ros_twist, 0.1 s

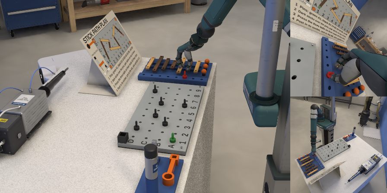R 528 394 984, 0 0 -100, 78 62 0, 26, tips 15 27 124, 24 67 126, 6 68 125. Base. Camera -1159 471 1774, 87 6 -49, 5 -100 -4

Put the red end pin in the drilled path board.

twist: {linear: {x: -0.002, y: 0.000, z: -0.006}, angular: {x: 0.00, y: 0.00, z: 0.00}}
gripper: {position: 0.026}
thumb: {thumb_x: 0.000, thumb_y: 0.000, thumb_z: 0.000}
index: {index_x: 0.000, index_y: 0.000, index_z: 0.000}
middle: {middle_x: 0.000, middle_y: 0.000, middle_z: 0.000}
cmd_vel: {linear: {x: 0.000, y: 0.000}, angular: {z: 0.00}}
